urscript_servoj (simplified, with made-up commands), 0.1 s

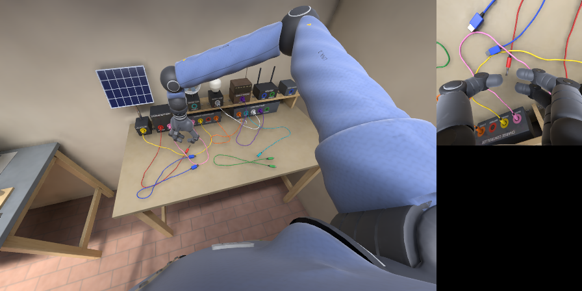R joints 102 20 -110 108 -69 0 116, 716 11 949, 9 4 -100, 48 87 8, 22, tips 0 -23 158, 15 22 160, -15 22 160. Torso joints 739. Base. Head -15 49. Camera 134 -24 1551, 63 -17 -76, -26 -97 0
servoj([1.7740, 0.3563, -1.9246, 1.8802, -1.2054, 0.0053, 2.0166])
rq_move(217)
set_thumb([0.000, -0.023, 0.158])
set_index([0.015, 0.022, 0.160])
set_middle([-0.015, 0.022, 0.160])
set_torso([0.739])
set_base([0.000, 0.000, 0.0000])
set_head([-0.2603, 0.8555])

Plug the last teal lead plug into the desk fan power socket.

servoj([1.7732, 0.4439, -1.9316, 2.0029, -1.2152, -0.0087, 2.2311])
rq_move(218)
set_thumb([0.000, -0.024, 0.158])
set_base([0.000, 0.000, -0.0002])
